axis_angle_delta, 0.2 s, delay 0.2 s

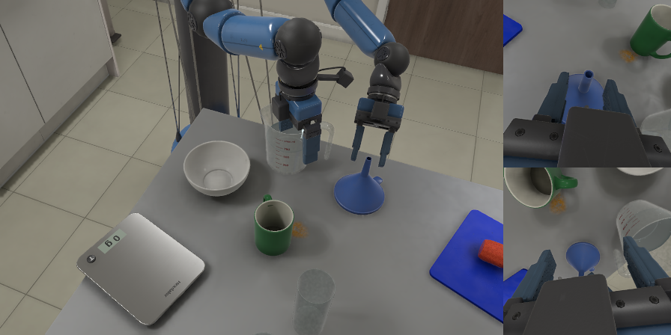R 676 -221 1096, 6 4 -100, -98 19 -5, 94. L 742 -72 1011, 50 -64 -58, -78 -62 0, 49. Camera 1163 -662 1760, -54 37 -75, 56 83 0

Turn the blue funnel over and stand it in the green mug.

right position: 0.0 0.0 0.0
left position: 1.4 -1.8 -1.6; rotation: 0.63 0.07 0.77 0.1; gripper: 1.5
